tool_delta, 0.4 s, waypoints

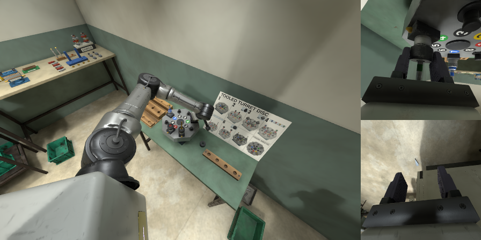R 261 369 -432, 0 100 0, 80 0 -61, 61. L 99 624 531, -23 82 53, -92 0 -39, 40. Base. Head 75 52. Camera 770, 0 78 62, 100 0 0

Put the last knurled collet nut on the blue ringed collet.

R500500500 L501500501501500502513
